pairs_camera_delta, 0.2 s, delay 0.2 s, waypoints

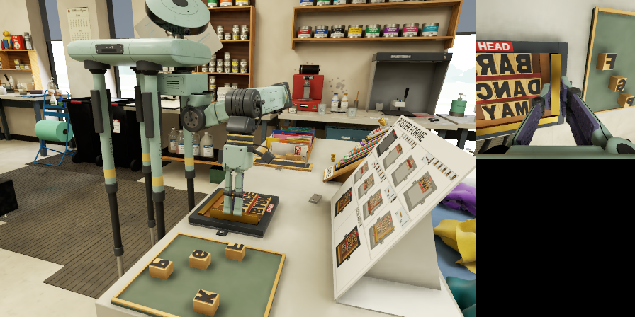R -8 115 707, -8 99 8, -30 6 -95, 16. Base. Camera 365, 2 -96 -29

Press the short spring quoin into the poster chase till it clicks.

position x=+0 y=+4 z=-1 rotation rx=+9.4 ry=+1.0 rz=-2.6 grip=-9 | base forward=+0 left=+0 turn_left=+0.0
